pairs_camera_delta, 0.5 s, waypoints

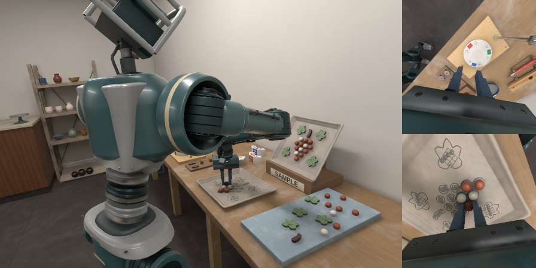R 114 214 1053, 7 96 27, -100 7 2, 19. L -135 -68 1404, 9 96 27, 52 -28 80, 30. Base. Camera 528, -8 -96 -27

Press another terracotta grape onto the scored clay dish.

R: position x=+1 y=+12 z=+3 rotation rx=+0.1 ry=+0.7 rz=+0.2 grip=-3 | L: position x=+0 y=+0 z=+0 | base forward=+0 left=+0 turn_left=+0.0
